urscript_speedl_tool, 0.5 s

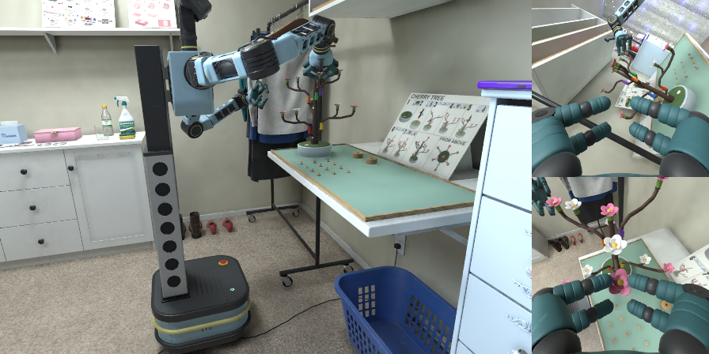R 211 5 1343, 10 71 70, 99 -1 -14, 16, tips 19 -16 109, 19 16 109, -19 16 109, -19 -16 109. L 0 76 1697, 66 -18 -73, -21 89 -40, 20, tips 19 18 109, 19 -18 109, -19 -19 109, -19 19 109. Base. Camera 1168, -1 29 96, 100 3 0

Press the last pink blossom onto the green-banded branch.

speedl(in_tool([-0.009, 0.000, 0.010, 0.00, 0.00, 0.01]), a=5) # right
rq_move(219) # right
set_thumb([0.000, 0.000, 0.000]) # right
set_index([0.000, 0.001, 0.002]) # right
set_middle([0.000, 0.000, 0.000]) # right
set_ring([0.000, 0.000, 0.000]) # right
speedl(in_tool([0.000, 0.000, -0.001, 0.00, 0.00, 0.00]), a=5) # left
rq_move(208) # left
set_thumb([0.000, 0.000, 0.000]) # left
set_index([0.000, 0.000, 0.000]) # left
set_middle([0.000, 0.000, 0.000]) # left
set_ring([0.000, 0.000, 0.000]) # left
set_base([0.000, 0.000, 0.000])
